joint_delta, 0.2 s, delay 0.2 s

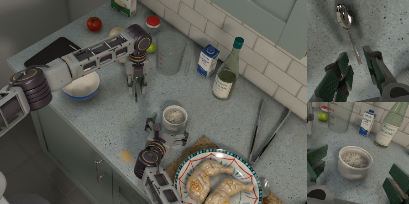R joints 60 20 -88 86 -12 -46 -94, 715 92 68, 88 35 -31, 37 -93 0, 112. L joints 72 23 -60 37 68 -93 -118, 751 302 54, -8 -10 -99, 78 -62 0, 32. Torso joints 432. Camera 57 -357 1262, 46 38 -80, 70 -71 7

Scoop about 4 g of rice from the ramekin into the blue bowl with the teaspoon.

R500500500500500500500501 L492503500509500502496500
